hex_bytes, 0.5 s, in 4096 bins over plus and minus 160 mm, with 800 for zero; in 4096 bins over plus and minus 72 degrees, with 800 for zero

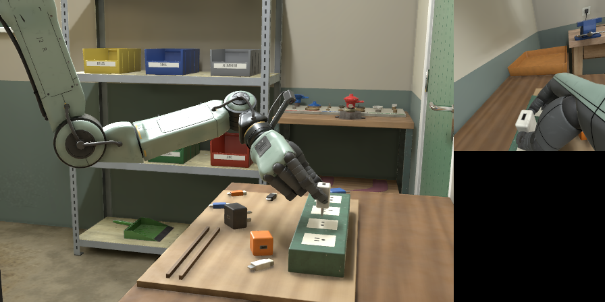R 182 283 1010, 73 66 -18, -23 -2 -97, 17, tips 20 31 148, 20 81 150, 8 54 76, -13 51 67. Base. Camera 1201, 0 20 98, 100 -1 0

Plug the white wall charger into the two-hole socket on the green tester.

7B882E85A7F7824832FAA800800800800800800800800800800800800800800800
